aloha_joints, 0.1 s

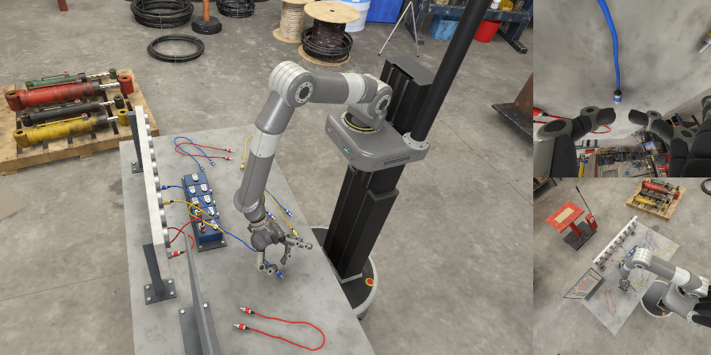R joints -14 63 2 104 -113 -43 -43, 454 260 889, -28 47 -84, -94 -31 14, 18, tips 0 -22 158, 30 124 157, 0 20 160, -30 122 160. Torso joints 969. Base. Camera 836 868 1989, -32 -65 -69, -93 37 8
[-0.240, 1.099, 0.033, 1.820, -1.967, -0.749, -0.748, 0.12, 0.000, -0.022, 0.158, 0.030, 0.124, 0.157, 0.000, 0.020, 0.160, -0.030, 0.122, 0.160, 0.969, 0.000, 0.000, 0.000]

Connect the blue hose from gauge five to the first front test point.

[-0.236, 1.166, 0.035, 1.773, -1.962, -0.735, -0.782, 0.12, 0.000, -0.022, 0.158, 0.030, 0.124, 0.157, 0.000, 0.020, 0.161, -0.030, 0.126, 0.156, 0.969, 0.000, 0.000, 0.000]
